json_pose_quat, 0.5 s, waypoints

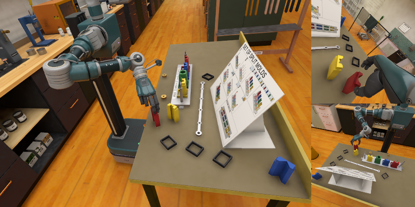R 445 -419 956, 10 -18 -98, 51 -84 21, 62, tips 15 8 124, 24 85 125, 6 85 125, -10 41 66, -22 40 59. Base. Camera 674 -1013 1481, -27 73 -62, 96 23 -14
{"arm": {"position": [0.445, -0.419, 0.956], "rotation": [0.100, 0.958, 0.269, 0.025], "gripper": 0.062, "thumb": [0.015, 0.008, 0.124], "index": [0.024, 0.085, 0.125], "middle": [0.006, 0.085, 0.125], "ring": [-0.010, 0.041, 0.066], "little": [-0.022, 0.040, 0.059]}, "base": [0.000, 0.000, 0.000]}

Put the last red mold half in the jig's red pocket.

{"arm": {"position": [0.445, -0.420, 0.928], "gripper": 0.063, "thumb": [0.015, 0.007, 0.124], "middle": [0.006, 0.086, 0.125]}}
